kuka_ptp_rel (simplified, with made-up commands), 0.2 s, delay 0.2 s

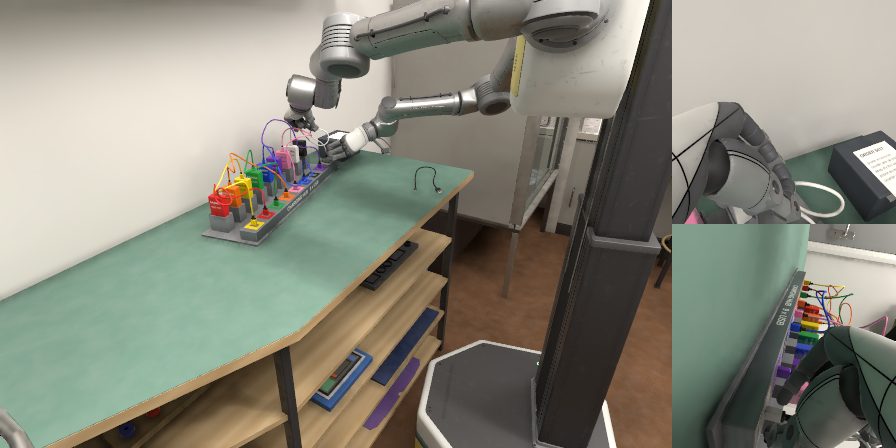R joints 11 42 -22 93 96 -26 -125, 674 -298 873, 89 7 -45, -3 99 10, 11, tips 15 31 134, 17 69 135, 7 47 80, -11 43 71. L joints 84 1 -104 51 83 -13 70, 718 -278 973, -22 -53 -82, -93 38 0, 0, tips 19 -48 124, 19 -59 124, 7 -48 68, -11 -47 60. Torso joints 849. Base. Camera 151 986 1373, 32 -82 -48, -94 -34 -4

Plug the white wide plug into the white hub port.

R: PTP_REL {A1 -3.24, A2 3.40, A3 0.47, A4 5.97, A5 -2.77, A6 1.55, A7 5.00}
R: GRIP(10.4)
L: PTP_REL {A1 0.40, A2 1.14, A3 0.13, A4 1.50, A5 -1.18, A6 -0.12, A7 1.29}
L: GRIP(0.2)
L: SET_thumb({thumb_x -3.0, thumb_y 23.2, thumb_z 10.9})
L: SET_index({index_x -3.9, index_y -20.0, index_z 13.0})
L: SET_middle({middle_x 0.0, middle_y 1.0, middle_z 8.4})
L: SET_ring({ring_x 0.0, ring_y 2.3, ring_z 7.4})
